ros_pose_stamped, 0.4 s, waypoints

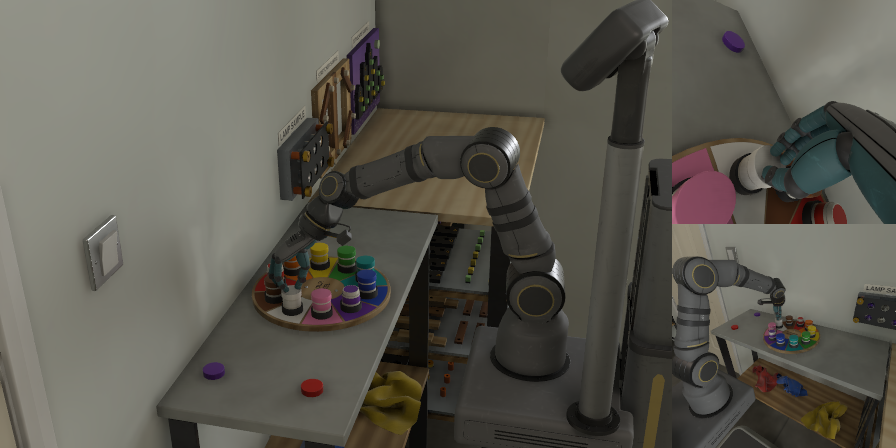R 526 12 71, 1 0 -100, 88 47 1, 12, tips 13 27 103, 18 51 104, 3 52 105. Base. Camera -4 1459 952, 26 -86 -44, -96 -27 -4
pose: {position: {x: 0.5265, y: 0.0120, z: 0.0707}, orientation: {x: 0.513, y: 0.858, z: 0.002, w: 0.003}}
gripper: {position: 0.0117}
thumb: {thumb_x: 0.0132, thumb_y: 0.0271, thumb_z: 0.1034}
index: {index_x: 0.0177, index_y: 0.0510, index_z: 0.1044}
middle: {middle_x: 0.0033, middle_y: 0.0520, middle_z: 0.1046}
base: {forward: 0.0000, left: 0.0000, turn_left: 0.000}

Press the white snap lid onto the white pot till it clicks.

pose: {position: {x: 0.5270, y: 0.0118, z: 0.0703}, orientation: {x: 0.512, y: 0.859, z: -0.001, w: 0.001}}
gripper: {position: 0.0000}
thumb: {thumb_x: 0.0133, thumb_y: 0.0333, thumb_z: 0.1012}
index: {index_x: 0.0178, index_y: 0.0483, index_z: 0.1033}
middle: {middle_x: 0.0033, middle_y: 0.0507, middle_z: 0.1038}
base: {forward: 0.0002, left: -0.0001, turn_left: 0.000}
